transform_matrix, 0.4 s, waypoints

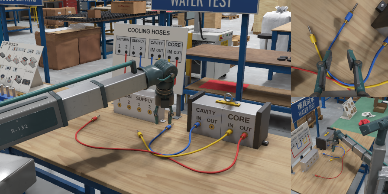R 470 625 92, -9 24 -97, 93 37 0, 39. Base. Camera 812 -577 610, -31 90 -32, 95 32 -1
matrix: -0.356 0.930 -0.094 0.470 0.898 0.368 0.240 0.625 0.258 0.001 -0.966 0.092; gripper: 0.039
base: 0.000 0.000 0.000

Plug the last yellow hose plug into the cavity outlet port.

matrix: -0.561 0.814 -0.152 0.377 0.787 0.581 0.205 0.615 0.255 -0.004 -0.967 0.079
